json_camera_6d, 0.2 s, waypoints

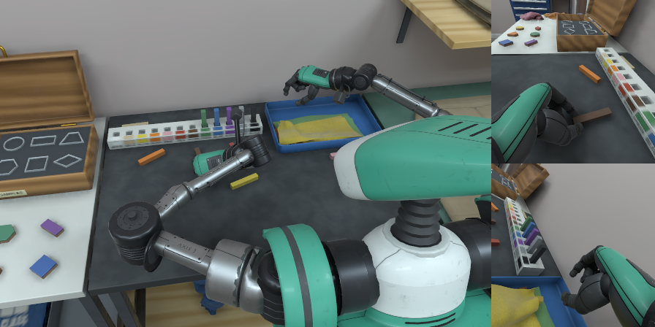R 140 -197 1157, -42 44 79, -77 -64 -5, 17, tips 15 24 124, 15 69 126, 6 43 74, -10 40 66, -21 39 59. L -118 5 1081, -21 13 97, 94 -24 24, 2, tips 15 -33 124, 16 -58 126, 7 -44 68, -10 -40 60, -21 -40 54. Base. Camera 1593, 1 -70 -72
{"right": {"position": [0.140, -0.197, 1.157], "rotation": [-0.488, 0.628, -0.606, -0.766, -0.641, -0.048], "gripper": 0.017, "thumb": [0.015, 0.024, 0.124], "index": [0.015, 0.069, 0.126], "middle": [0.006, 0.043, 0.074], "ring": [-0.010, 0.040, 0.066], "little": [-0.021, 0.039, 0.059]}, "left": {"position": [-0.118, 0.005, 1.081], "rotation": [-0.260, -0.963, 0.071, 0.942, -0.236, 0.240], "gripper": 0.002, "thumb": [0.015, -0.033, 0.124], "index": [0.016, -0.058, 0.126], "middle": [0.007, -0.044, 0.068], "ring": [-0.010, -0.040, 0.060], "little": [-0.021, -0.040, 0.054]}, "base": [0.000, 0.000, 0.000]}

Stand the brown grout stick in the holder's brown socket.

{"right": {"position": [0.140, -0.197, 1.157], "rotation": [-0.488, 0.628, -0.606, -0.766, -0.641, -0.048], "gripper": 0.017, "thumb": [0.015, 0.025, 0.124], "index": [0.015, 0.069, 0.126], "middle": [0.006, 0.043, 0.075], "ring": [-0.009, 0.040, 0.066], "little": [-0.021, 0.039, 0.059]}, "left": {"position": [-0.118, 0.005, 1.081], "rotation": [-0.260, -0.963, 0.071, 0.942, -0.236, 0.240], "gripper": 0.000, "thumb": [0.015, -0.040, 0.123], "index": [0.017, -0.050, 0.123], "middle": [0.007, -0.044, 0.065], "ring": [-0.010, -0.041, 0.058], "little": [-0.021, -0.041, 0.052]}, "base": [0.000, 0.000, 0.000]}
